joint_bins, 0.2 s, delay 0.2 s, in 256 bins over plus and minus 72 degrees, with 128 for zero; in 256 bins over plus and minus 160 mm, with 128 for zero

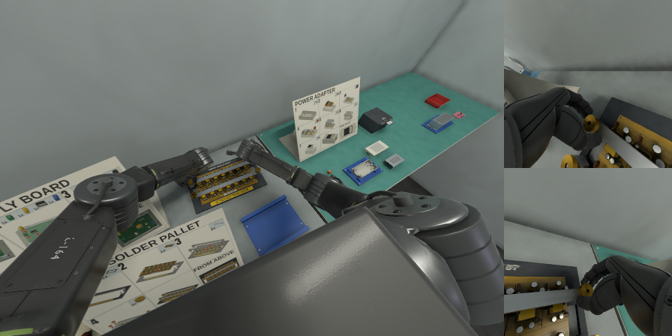R joints 29 22 -41 78 -1 -77 74, 578 -223 850, 0 0 -100, 78 -62 0, 18, tips 13 25 104, 20 54 105, 5 57 104, -9 36 47, -18 35 42. L joints 69 -1 -115 49 58 -82 134, 570 78 849, 0 0 -100, -38 -92 0, 34, tips 12 -16 105, 19 -63 105, 6 -63 105, -8 -34 55, -18 -33 49. Torso joints 840. Base. Camera 121 -29 1499, 52 -23 -83, -40 -92 0

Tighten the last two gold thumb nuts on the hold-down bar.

128 128 128 128 128 128 128 9 127 126 129 128 129 128 128 130 129 128 128 128 128 128 128 128 128 128 128 128 128 128 98 129 125 128 128 130 128 128 130 128 128 128 128 128 128 128 128 128 128 128
